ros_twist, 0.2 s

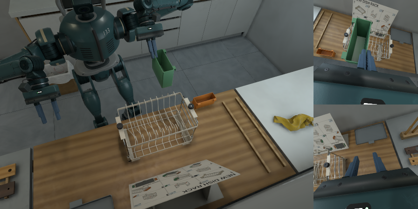R 462 -301 356, 70 -12 -71, -17 -99 -1, 40. L 419 171 445, 70 -12 -71, -17 -99 0, 3. Base. Camera 977 -144 1000, -49 30 -82, 49 87 3

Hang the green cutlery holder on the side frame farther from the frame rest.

right_twist: {linear: {x: 0.000, y: 0.000, z: 0.000}, angular: {x: 0.00, y: 0.00, z: 0.00}}
right_gripper: {position: 0.040}
left_twist: {linear: {x: -0.079, y: -0.260, z: -0.029}, angular: {x: 0.00, y: 0.00, z: 0.00}}
left_gripper: {position: 0.000}
cmd_vel: {linear: {x: 0.000, y: 0.000}, angular: {z: 0.00}}
